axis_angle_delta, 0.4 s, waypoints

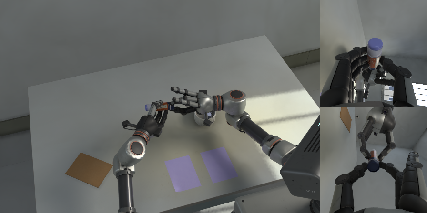R 708 154 886, 19 98 4, -23 1 97, 23, tips 0 -22 144, 23 87 142, 0 19 146, -23 84 143. L 711 208 888, 78 -62 -9, 7 -6 100, 24, tips 0 21 145, 23 -18 146, 0 -20 146, -23 -16 146. Camera -269 416 2005, 66 -14 -74, -26 -96 -5

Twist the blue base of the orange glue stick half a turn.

right position: 0.0 -0.1 -0.1; rotation: -0.59 -0.79 -0.14 0.2; gripper: 2.4; thumb: 0.0 -0.1 0.0; index: 0.0 0.0 0.0; middle: 0.0 0.2 0.0; ring: 0.0 0.0 0.0
left position: -0.1 0.0 0.0; rotation: 0.81 -0.56 0.15 0.3; gripper: 0.9; thumb: 0.0 -3.0 -1.4; index: 0.0 1.8 -0.7; middle: 0.0 2.1 -0.8; ring: 0.0 1.3 -0.5
